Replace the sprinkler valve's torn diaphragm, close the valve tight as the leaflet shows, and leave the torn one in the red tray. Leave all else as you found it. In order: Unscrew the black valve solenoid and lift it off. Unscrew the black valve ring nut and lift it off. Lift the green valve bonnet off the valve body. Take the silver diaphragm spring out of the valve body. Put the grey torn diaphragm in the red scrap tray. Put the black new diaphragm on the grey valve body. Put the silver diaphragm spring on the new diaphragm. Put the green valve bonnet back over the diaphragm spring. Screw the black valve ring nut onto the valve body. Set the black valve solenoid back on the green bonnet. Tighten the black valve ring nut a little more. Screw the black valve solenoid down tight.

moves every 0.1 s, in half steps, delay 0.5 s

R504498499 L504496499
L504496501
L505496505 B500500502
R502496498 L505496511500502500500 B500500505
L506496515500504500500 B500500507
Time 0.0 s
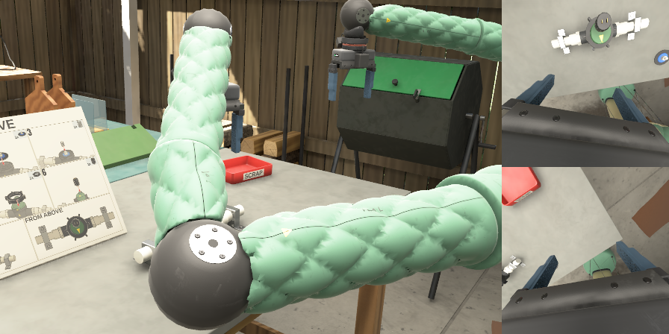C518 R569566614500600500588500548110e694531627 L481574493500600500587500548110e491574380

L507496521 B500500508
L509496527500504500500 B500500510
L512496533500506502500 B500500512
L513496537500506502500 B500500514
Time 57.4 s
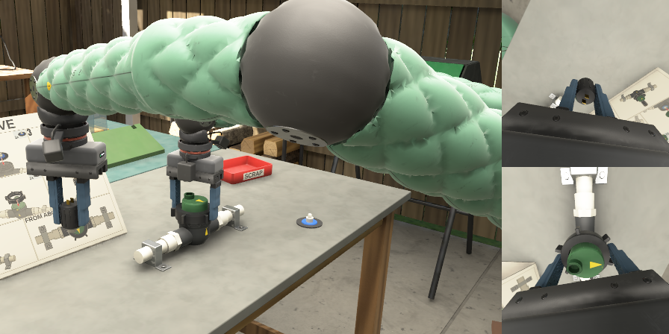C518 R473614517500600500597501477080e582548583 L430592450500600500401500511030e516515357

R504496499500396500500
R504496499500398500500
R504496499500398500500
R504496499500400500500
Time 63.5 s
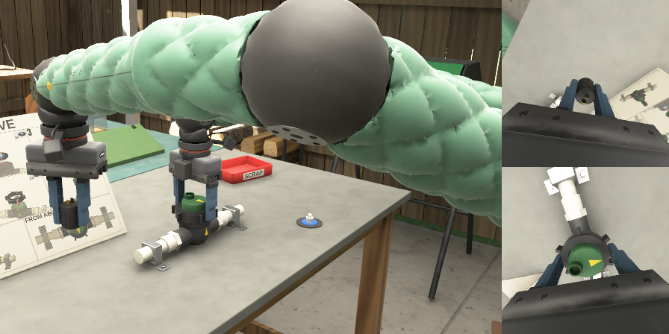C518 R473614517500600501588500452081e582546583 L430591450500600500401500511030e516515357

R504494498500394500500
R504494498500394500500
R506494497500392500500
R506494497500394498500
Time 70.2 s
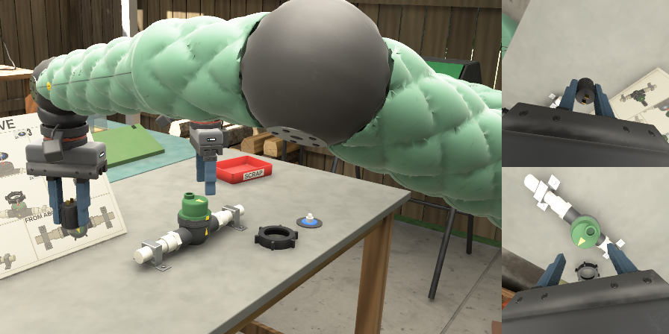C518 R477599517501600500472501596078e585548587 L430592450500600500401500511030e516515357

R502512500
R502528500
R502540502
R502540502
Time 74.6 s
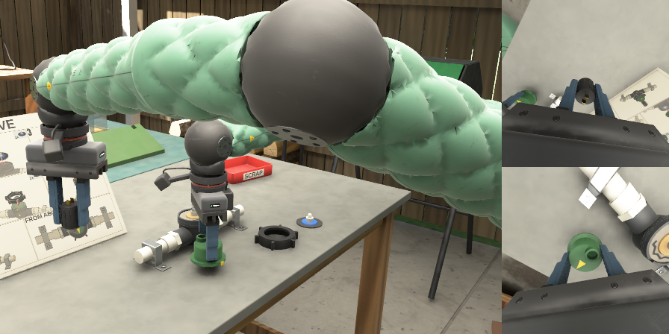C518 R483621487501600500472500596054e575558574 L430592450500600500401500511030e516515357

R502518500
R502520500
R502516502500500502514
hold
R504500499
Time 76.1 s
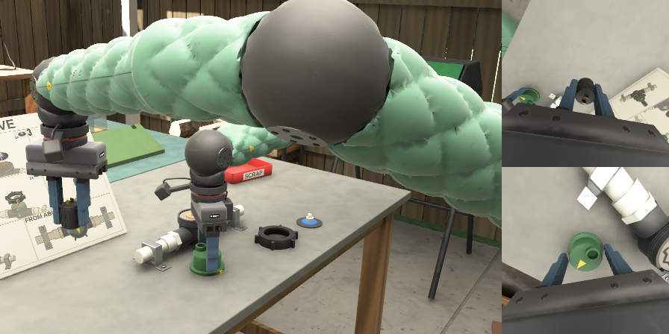C518 R482626488500600500472500596068e575560574 L430592450500600500401500511030e516515357

R493448537
R487462556500500500468e505490505
R480476579e508496513
R477486590500500500500
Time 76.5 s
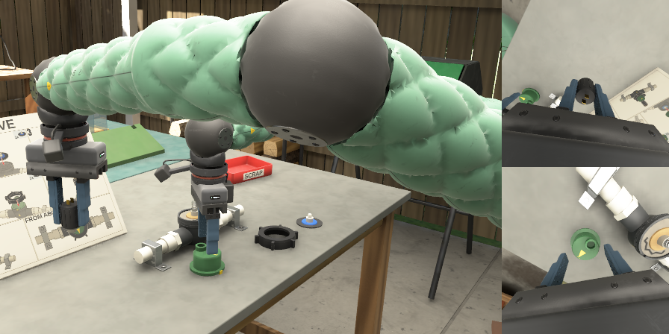C518 R482613488500600500472500596068e576553574 L430591450500600500401500511030e516515357

R480492583
R481494573
R486496550
R492496533
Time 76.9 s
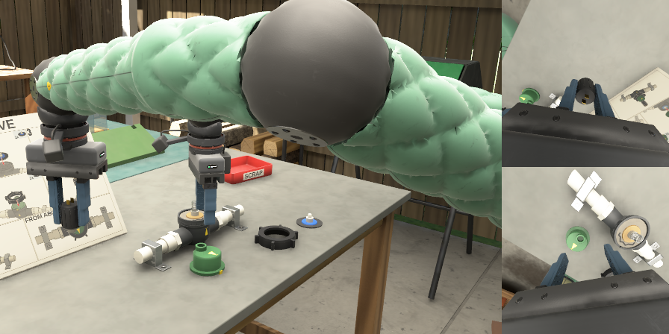C518 R479603497500600500472500596053e579548578 L430592450500600500401500511030e516515357

R500496514
hold
hold
hold
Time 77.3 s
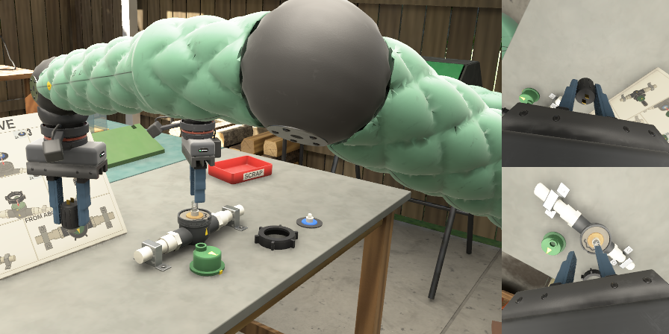C518 R474603514500600500472500596036e582549583 L430591450500600500401500511030e516515357

hold
hold
hold
hold
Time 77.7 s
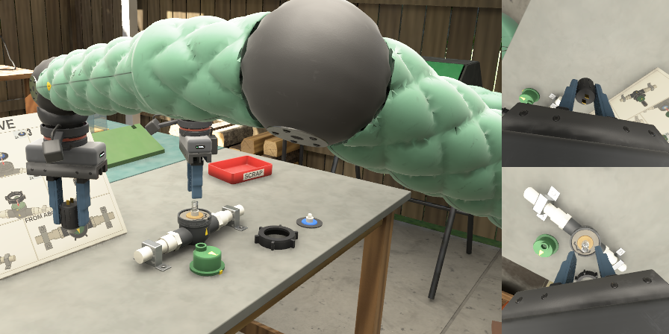C518 R473603517500600500472500596036e582549584 L430591450500600500401500511030e516515357

hold
hold
R504496499
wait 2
R502508500
R502520500
R504526499
R504526499
R504522499
R504516499
hold
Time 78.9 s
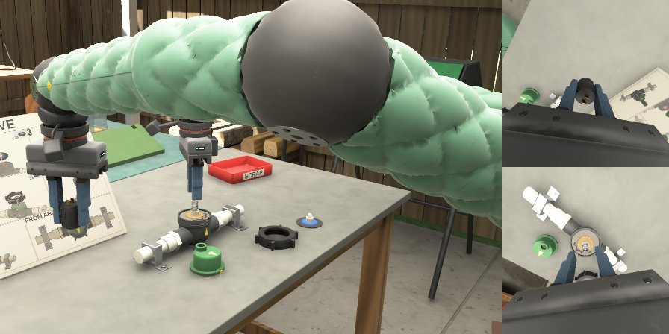C518 R473604517500600500472500596036e582550584 L430591450500600500401500511030e516515357

hold
R502496502500500500464
hold
hold
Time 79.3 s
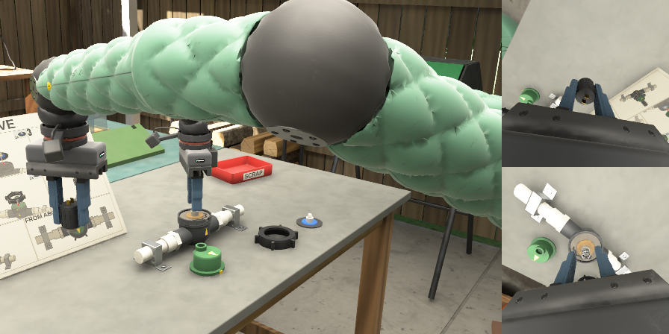C518 R473610517500600500472500596036e582553584 L430592450500600500401500511030e516515357

hold
hold
hold
R504484499
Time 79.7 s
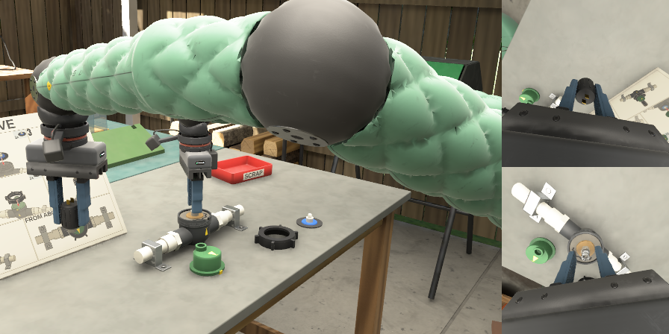C518 R473611517500600500472500596017e582554584 L430591450500600500401500511030e516515357

R506472497
R513462494
R527462489
R548476478
R562496466
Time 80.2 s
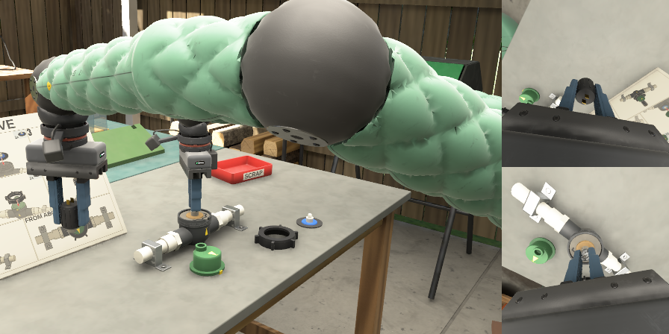C518 R473610517500600500472500596013e582553584 L430592450500600500401500511030e516515357

R572516461
R574530462
R560544468e503526512
R543552476e496528502
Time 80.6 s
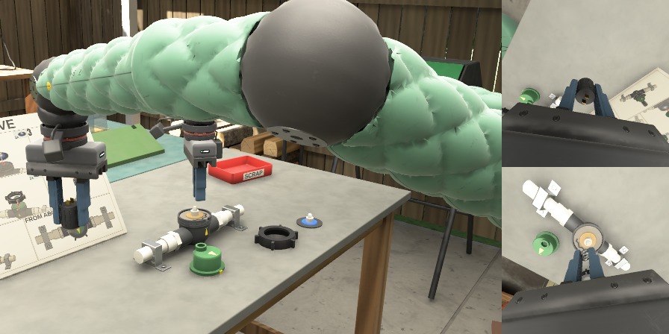C518 R479604514500600500472500596013e584550586 L430591450500600500401500511030e516515357

R525558487
R512560497
R504546499
R504528499
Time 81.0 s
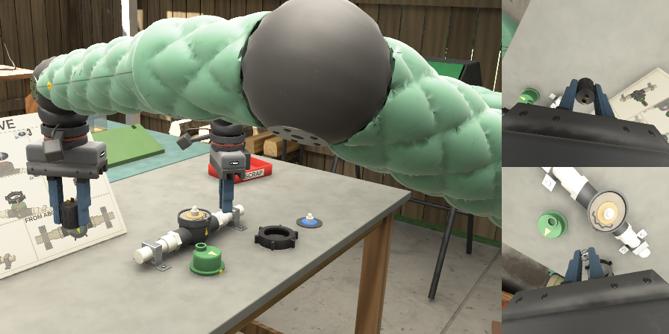C518 R493610506500600500472500596013e587551592 L431591450500600500401500511030e516515357

R504510499
hold
hold
hold
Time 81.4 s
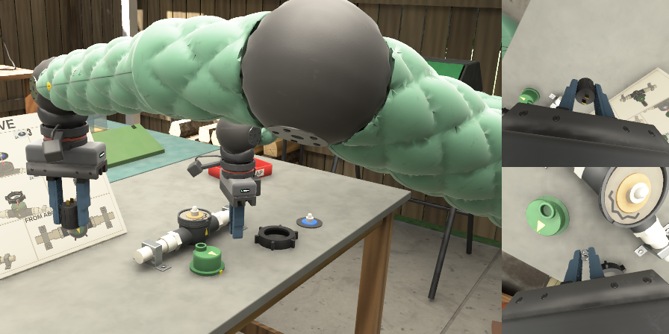C518 R496621505500600500472500596013e587556593 L430592450500600500401500511030e516515357

R502508500
R502520502
R502522502
R502516500500500500514
R504508499
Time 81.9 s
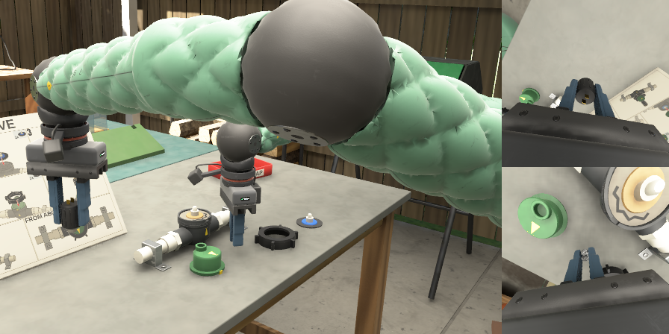C518 R496624505500600500472500596013e587558593 L430591450500600500401500511030e516515357

hold
hold
hold
hold
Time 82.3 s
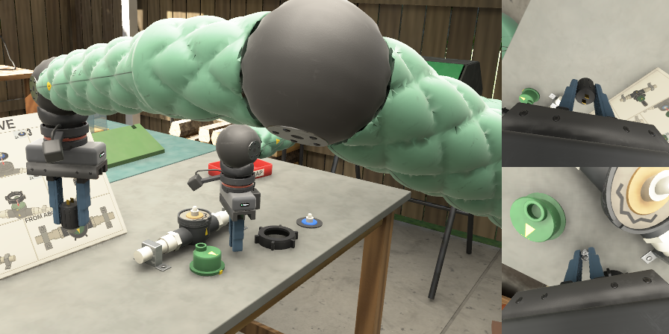C518 R496628505500600500472500596013e586561593 L430592450500600500401500511030e516515357

R502480500
R502460500
R502432500
R502412502
R495412505
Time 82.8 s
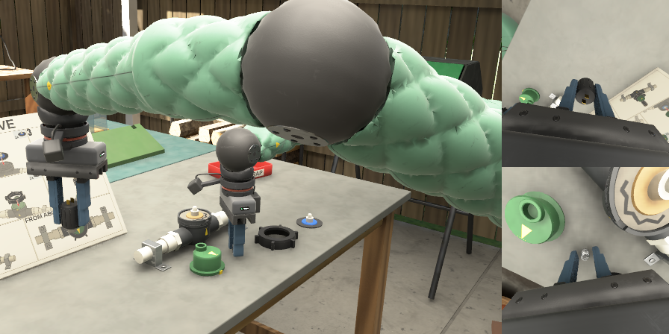C518 R496629505500600500472500596027e586561593 L430591450500600500401500511030e516515357

R483430510500500500511
R457450524
R434470537
R425484544
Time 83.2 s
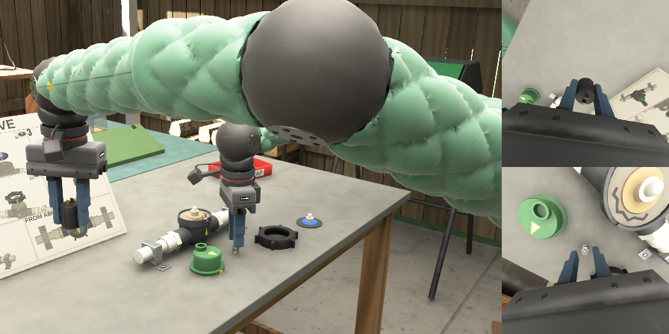C518 R496619505500600500472500596027e587554593 L430592450500600500401500511030e516515357

R429492541e470510457
R444496533500500502500e473510461
R467496522
R485498510
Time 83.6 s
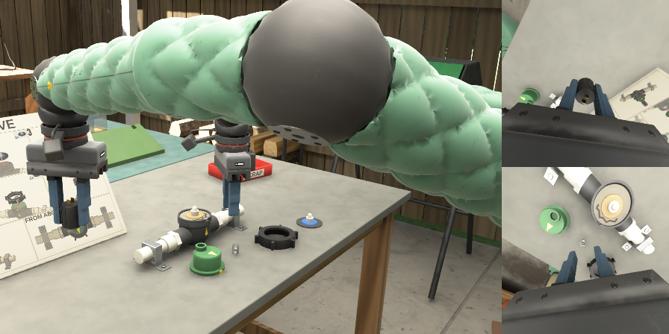C518 R491607507500600500472500596038e586550591 L431591450500600500401500511030e516515357

hold
hold
hold
R504508501
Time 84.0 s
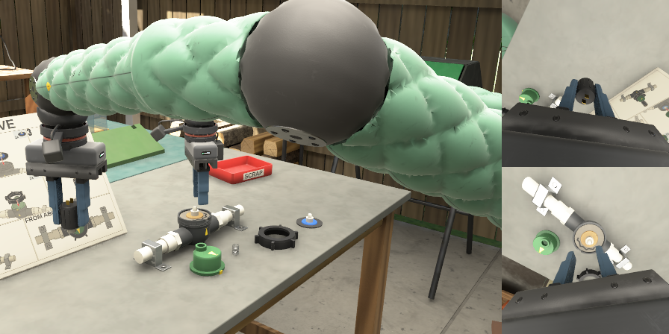C518 R475605515501600500472501596038e582550585 L430592450500600500401500511030e516515357

R504520501
R504528501
R504528499
R504522499
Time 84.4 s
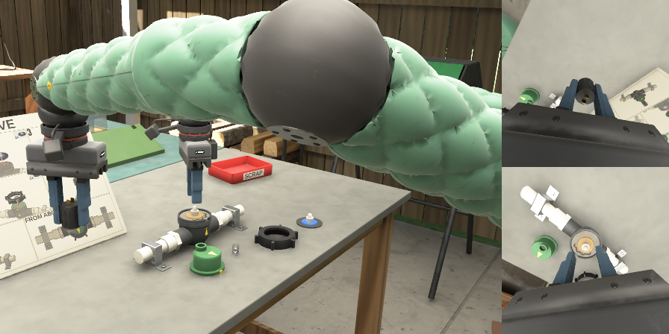C518 R473605517500600500472500596038e582551584 L430591450500600500401500511030e516515357

R502514500
R502504500
hold
R504496499500500500462
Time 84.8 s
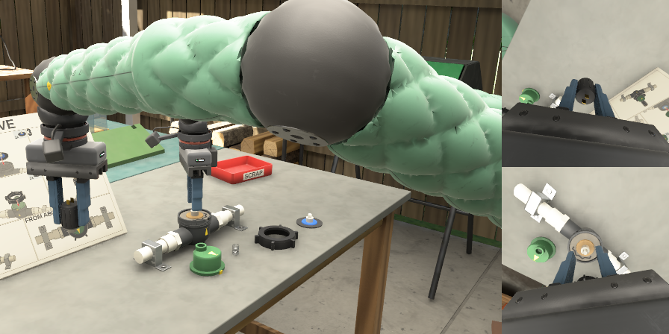C518 R473610517500600500472500596038e582553584 L430592450500600500401500511030e516515357

hold
hold
hold
hold
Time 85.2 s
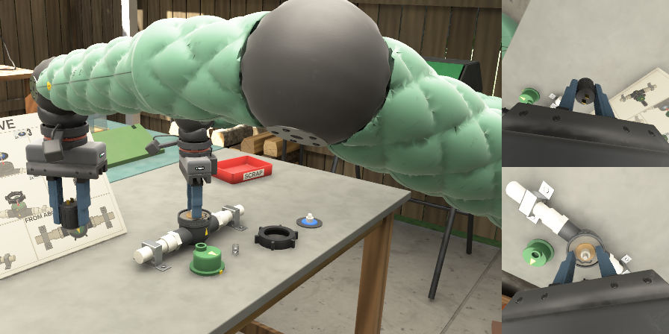C518 R473613517500600500472500596038e581555584 L430591450500600500401500511030e516515357

hold
hold
hold
R502484504
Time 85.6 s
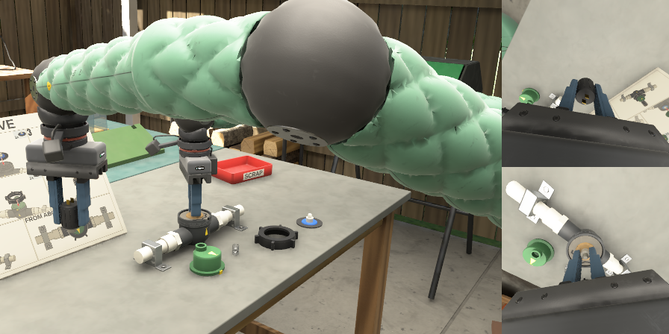C518 R473613517500600500472500596015e581555584 L430592450500600500401500511030e516515357

R505470507
R509460525500504502500
R512462547500506500500
R517476572498508500500
R521494590500512500500
R523504600500514500500
R523508604500516500500
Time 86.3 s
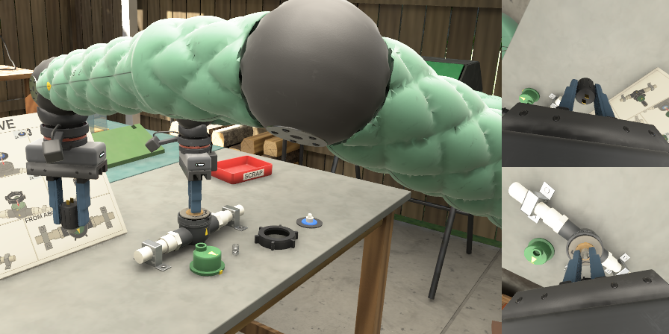C518 R474610518500600500472500596015e583553586 L430592450500600500401500511030e516515357

R523508602500516500500
R523506604500518500500e533510538
R523504600500518500500
R523504602502520500500
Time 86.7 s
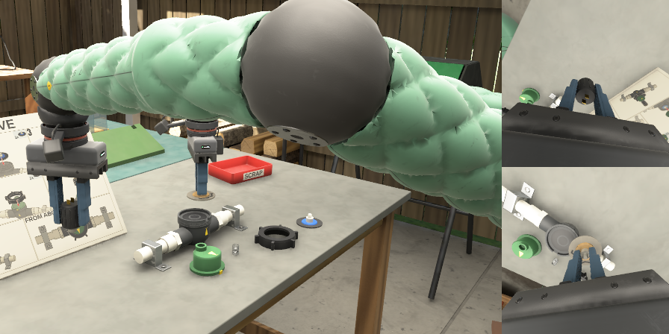C518 R476606532500600500478500598015e588552593 L431591450500600500401500511030e516515357

R523508602502520500500
R524508606500520500500
R523506604500520500500
R523506604500520500500
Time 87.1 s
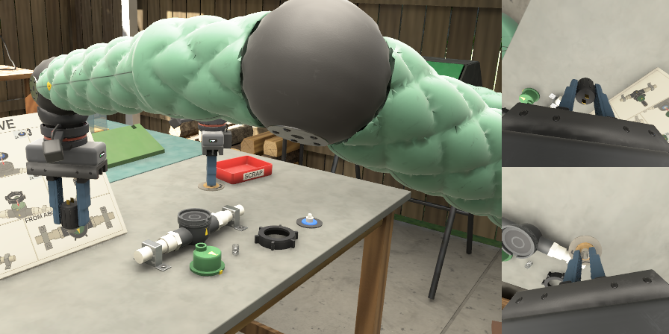C518 R480609554500600499491501600015e597553605 L430591450500600500401500511030e516515357

R523506604500518500500
R523506604500518500500
R525508604502518500500
R523508602502518500500e513512510
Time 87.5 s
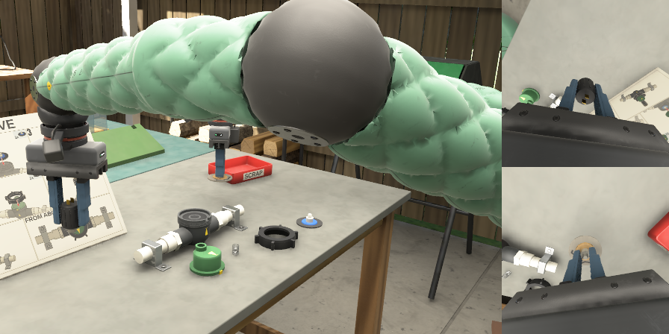C518 R484611576500600500505500600015e606554614 L430592450500600500401500511030e516515357

R523506602500516500500e513512508
R523506600500514502500e507514507
R521508590500510500500
R518504578500508500500
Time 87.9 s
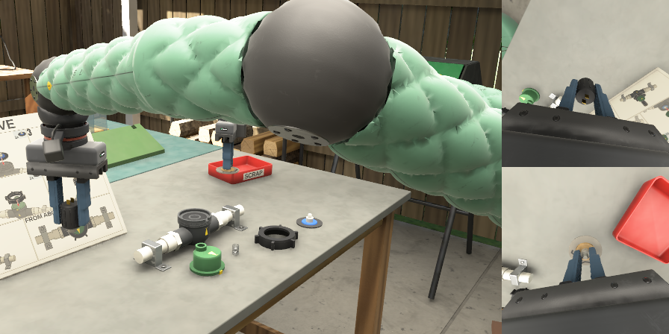C518 R488613599500600499520501598015e614557621 L430591450500600500401500511030e516515357

R513502557502506500500
R510500535
R506498515
R505496505
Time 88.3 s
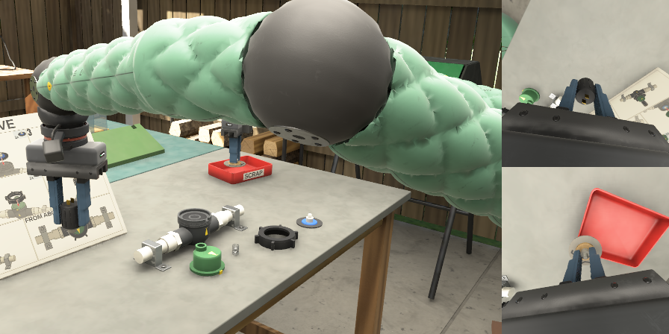C518 R493615624500600500532500595015e621558626 L430592450500600500401500511030e516515357

hold
hold
R502512502
R502528500
